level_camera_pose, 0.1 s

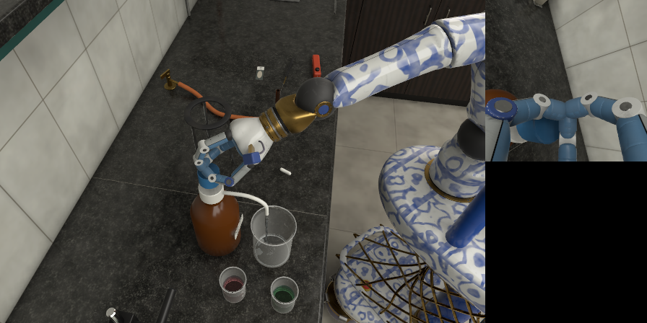R -96 547 436, -85 47 -23, -45 -45 77, 0, tips 0 -7 133, 6 2 134, -4 4 133. Camera 828, -2 77 64, 100 3 0
R476637359415547477455455577000t500500500i500500500m500500500

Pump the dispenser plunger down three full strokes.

R476641359415548477454455577000t500510492i483492486m514490487
